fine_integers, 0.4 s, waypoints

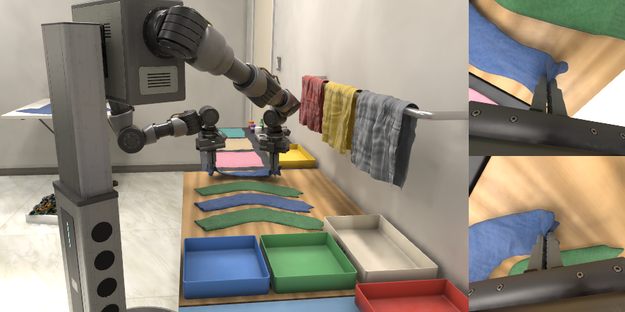R 613 -81 54, 2 0 -100, 36 -93 1, 3. L 435 97 55, 5 -3 -100, -97 24 -5, 4. Base. Camera -502 -1111 537, 63 72 -28, 75 -66 1
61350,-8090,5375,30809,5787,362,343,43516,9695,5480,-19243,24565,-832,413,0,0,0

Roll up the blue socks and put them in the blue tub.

60369,-6087,11709,30426,6914,1832,226,42107,9075,11856,-19346,22875,-4046,299,1,0,3
